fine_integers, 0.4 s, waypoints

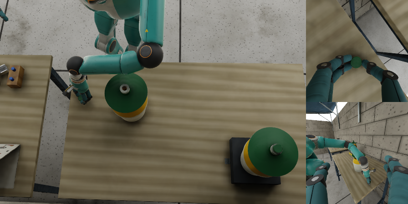R 345 -157 386, 20 98 -7, 98 -19 2, 126, tips 0 -75 146, 12 74 147, -12 74 147. L 501 79 23, 25 -7 -97, -30 -95 0, 22, tips 0 19 145, 12 -20 147, -12 -19 146. Base. Camera 769 611 1318, -27 -17 -95, -41 91 -4
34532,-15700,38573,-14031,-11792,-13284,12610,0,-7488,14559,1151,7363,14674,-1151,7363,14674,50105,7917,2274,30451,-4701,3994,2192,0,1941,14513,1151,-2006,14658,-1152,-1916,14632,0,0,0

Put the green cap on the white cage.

34492,-15631,38589,-14031,-11791,-13283,12610,0,-7487,14560,1151,7360,14675,-1152,7360,14675,50105,7917,4274,30453,-4700,3993,426,0,641,14013,1151,-1006,14358,-1152,-916,14332,27,-41,-5
